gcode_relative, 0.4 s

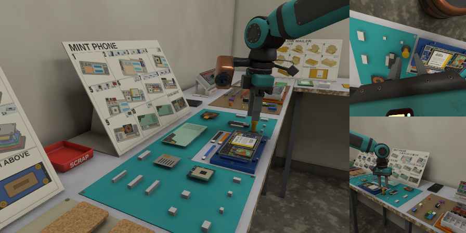R 512 -284 61, 3 1 -100, -44 90 -1, 33. Camera 406 419 275, 44 -84 -31, -89 -46 0

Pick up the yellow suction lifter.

G91 G1 X-2.0 Y-2.8 Z-0.5 A-0.2 B0.9 C1.4 S33.4
